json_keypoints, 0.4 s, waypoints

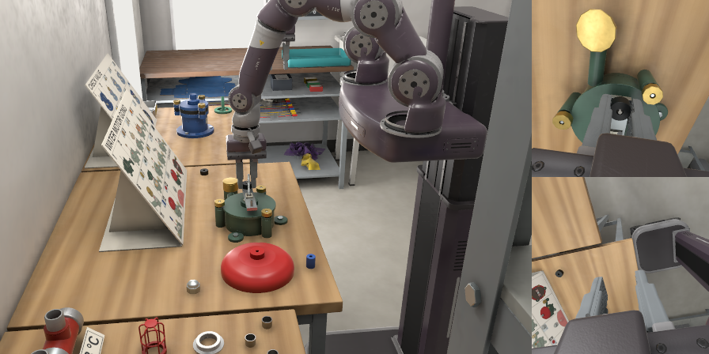R 287 -323 1163, 0 -1 -100, -100 2 0, 35. L 409 28 952, 0 0 -100, -100 -1 0, 22. Base. Camera 487 1242 1545, -9 -90 -43, -99 11 -1
{"right": {"points": [286.9, -322.0, 1283.2, 314.3, -324.0, 1163.2, 259.0, -322.6, 1163.3]}, "left": {"points": [409.1, 28.0, 1072.3, 388.0, 27.8, 952.3, 430.4, 28.1, 952.4]}, "base": [0.0, 0.0, 0.000]}

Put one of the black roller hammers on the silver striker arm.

{"right": {"points": [286.3, -321.7, 1283.3, 316.1, -323.8, 1163.2, 255.8, -322.3, 1163.3]}, "left": {"points": [409.2, 28.2, 1072.5, 382.2, 28.1, 952.5, 436.5, 28.4, 952.5]}, "base": [0.2, 0.1, 0.000]}
